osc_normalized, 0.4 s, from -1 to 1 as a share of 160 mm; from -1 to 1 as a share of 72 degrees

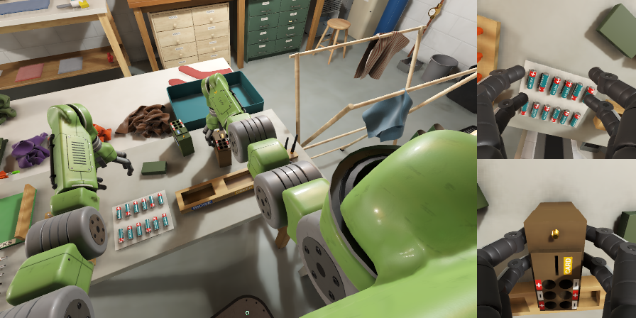R 679 -326 936, 0 0 -100, -28 -96 0, 49, tips 18 -32 146, 18 32 146, -18 32 146, -18 -32 146. L 682 83 990, 0 0 -100, 11 -99 0, 71, tips 18 44 147, 18 -43 146, -18 -43 146, -18 44 146. Base. Camera 100 -42 1620, 52 -34 -79, -54 -84 0

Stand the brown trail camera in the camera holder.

[-0.204, -0.002, 0.311, 0.000, 0.013, -0.211, 0.48, 0.000, 0.043, -0.020, 0.000, -0.055, -0.036, 0.000, -0.060, -0.039, 0.000, 0.059, -0.039, 0.003, -0.002, -0.002, 0.000, 0.000, 0.000, -0.13, 0.000, 0.000, 0.000, 0.000, 0.000, 0.000, 0.000, 0.000, 0.000, 0.000, 0.000, 0.000, 0.000, 0.000, 0.000]
